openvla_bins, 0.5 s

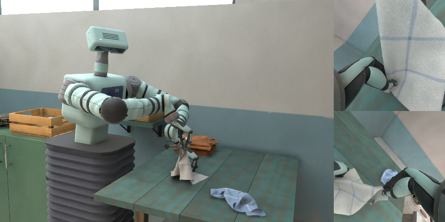R 73 148 1302, -3 99 16, 91 9 -40, 0, tips 13 32 106, 18 43 106, 4 41 106. L 112 282 1450, -1 99 16, -89 -8 45, 0, tips 12 -29 105, 19 -39 104, 3 -38 105. Base. Camera 1324, 3 -99 -16

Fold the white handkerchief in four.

128 128 128 128 128 128 0 128 128 128 128 128 128 128 128 128 135 104 135 128 128 128 0 128 128 128 128 128 128 128 128 128 128 128 128
